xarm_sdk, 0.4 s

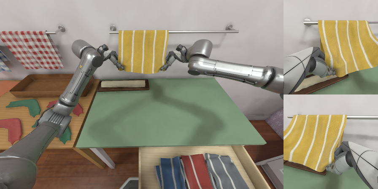R 712 -128 1074, 7 57 -82, 100 -2 7, 0, tips 17 40 135, 24 53 135, 8 54 137, -11 51 132. L 716 120 1074, 5 -57 -82, -100 1 -7, 0, tips 17 -44 136, 26 -57 136, 7 -55 137, -11 -52 132. Base. Head 0 46. Camera 137 -1 1427, 69 0 -72, 0 -100 0
right.set_servo_cartesian([712.4, -128.3, 1074.0, 175.1, -34.7, 91.8])
right.set_gripper_position(0)
right.move_thumb(16.8, 40.5, 135.1)
right.move_index(24.2, 52.6, 135.2)
right.move_middle(7.6, 53.7, 136.8)
right.move_ring(-11.4, 51.2, 131.5)
left.set_servo_cartesian([716.3, 120.3, 1073.5, -174.9, -34.7, -93.5])
left.set_gripper_position(0)
left.move_thumb(17.4, -44.3, 135.6)
left.move_index(26.1, -56.5, 136.1)
left.move_middle(7.3, -55.5, 137.5)
left.move_ring(-11.2, -51.7, 131.7)
base.move(0.0, 0.0, 0.0)
head.move(0.0, 45.7)

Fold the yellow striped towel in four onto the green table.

right.set_servo_cartesian([679.0, -127.9, 1126.6, 177.0, -35.0, 90.8])
right.move_thumb(19.6, 63.6, 126.4)
right.move_index(21.6, 41.2, 130.4)
right.move_middle(6.1, 44.9, 132.6)
left.set_servo_cartesian([683.1, 120.0, 1125.4, -177.2, -34.8, -92.4])
left.move_thumb(19.9, -69.6, 126.1)
left.move_index(22.2, -42.9, 130.4)
left.move_middle(6.0, -45.3, 132.2)
base.move(0.1, 0.1, 0.0)
